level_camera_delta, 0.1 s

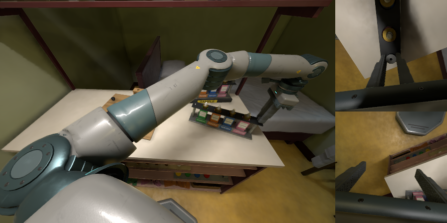R 447 296 78, 0 100 0, -83 0 56, 128. L 470 419 379, 0 100 0, 32 0 95, 24. Base. Head 34 44. Camera 554, 0 70 72, 100 0 0

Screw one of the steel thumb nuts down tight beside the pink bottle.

R500500500500500500500 L500503500500500500476 B500500500
